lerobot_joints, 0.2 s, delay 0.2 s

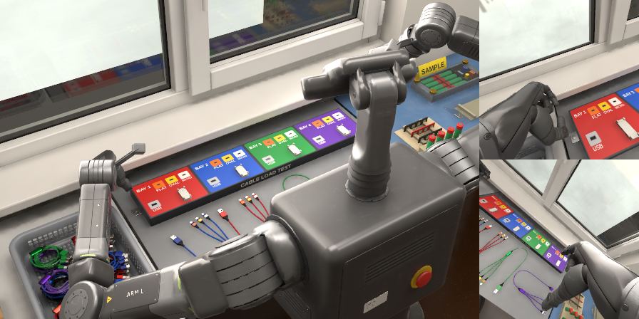R joints 27 103 2 128 99 -72 34, 358 -341 328, -5 4 -100, 99 11 -5, 72, tips 15 -12 123, 15 105 124, 6 44 75, -10 40 67, -21 39 60. L joints 46 41 -36 90 52 -54 34, 611 209 106, 12 -41 -91, -99 1 -14, 13, tips 17 -27 106, 17 -67 108, 6 -43 75, -10 -40 66, -22 -39 60. Torso joints 244. Base. Camera -482 551 1160, 64 -39 -67, -52 -85 0
{"right_j1.pos": 27.4, "right_j2.pos": 102.8, "right_j3.pos": 2.4, "right_j4.pos": 128.0, "right_j5.pos": 99.0, "right_j6.pos": -71.7, "right_j7.pos": 33.7, "right_grip.pos": 75, "right_thumb_x.pos": 15.1, "right_thumb_y.pos": -12.3, "right_thumb_z.pos": 123.0, "right_index_x.pos": 15.1, "right_index_y.pos": 105.4, "right_index_z.pos": 123.7, "right_middle_x.pos": 5.9, "right_middle_y.pos": 43.7, "right_middle_z.pos": 74.5, "right_ring_x.pos": -9.5, "right_ring_y.pos": 39.9, "right_ring_z.pos": 66.5, "right_little_x.pos": -21.2, "right_little_y.pos": 39.4, "right_little_z.pos": 59.5, "left_j1.pos": 46.3, "left_j2.pos": 40.8, "left_j3.pos": -36.4, "left_j4.pos": 90.3, "left_j5.pos": 52.4, "left_j6.pos": -54.1, "left_j7.pos": 34.0, "left_grip.pos": 13, "left_thumb_x.pos": 17.1, "left_thumb_y.pos": -27.5, "left_thumb_z.pos": 106.2, "left_index_x.pos": 17.2, "left_index_y.pos": -66.5, "left_index_z.pos": 108.1, "left_middle_x.pos": 6.3, "left_middle_y.pos": -43.4, "left_middle_z.pos": 74.6, "left_ring_x.pos": -9.9, "left_ring_y.pos": -39.9, "left_ring_z.pos": 65.7, "left_little_x.pos": -21.7, "left_little_y.pos": -38.9, "left_little_z.pos": 59.9, "t1.pos": 244.1, "forward.pos": 0.0, "left.pos": 0.0, "turn_left.pos": 0.0}

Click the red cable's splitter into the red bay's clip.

{"right_j1.pos": 32.4, "right_j2.pos": 86.5, "right_j3.pos": -8.3, "right_j4.pos": 127.9, "right_j5.pos": 94.7, "right_j6.pos": -75.3, "right_j7.pos": 20.9, "right_grip.pos": 75, "right_thumb_x.pos": 14.9, "right_thumb_y.pos": -12.0, "right_thumb_z.pos": 123.1, "right_index_x.pos": 15.0, "right_index_y.pos": 105.7, "right_index_z.pos": 124.2, "right_middle_x.pos": 6.0, "right_middle_y.pos": 43.7, "right_middle_z.pos": 74.4, "right_ring_x.pos": -9.5, "right_ring_y.pos": 39.9, "right_ring_z.pos": 66.4, "right_little_x.pos": -21.1, "right_little_y.pos": 39.5, "right_little_z.pos": 59.5, "left_j1.pos": 46.2, "left_j2.pos": 40.7, "left_j3.pos": -36.4, "left_j4.pos": 90.2, "left_j5.pos": 52.4, "left_j6.pos": -54.0, "left_j7.pos": 34.0, "left_grip.pos": 13, "left_thumb_x.pos": 17.1, "left_thumb_y.pos": -27.7, "left_thumb_z.pos": 106.5, "left_index_x.pos": 16.9, "left_index_y.pos": -66.2, "left_index_z.pos": 108.3, "left_middle_x.pos": 6.0, "left_middle_y.pos": -43.7, "left_middle_z.pos": 74.4, "left_ring_x.pos": -10.0, "left_ring_y.pos": -40.0, "left_ring_z.pos": 65.6, "left_little_x.pos": -21.4, "left_little_y.pos": -38.9, "left_little_z.pos": 60.0, "t1.pos": 244.9, "forward.pos": -0.1, "left.pos": 0.0, "turn_left.pos": 0.0}
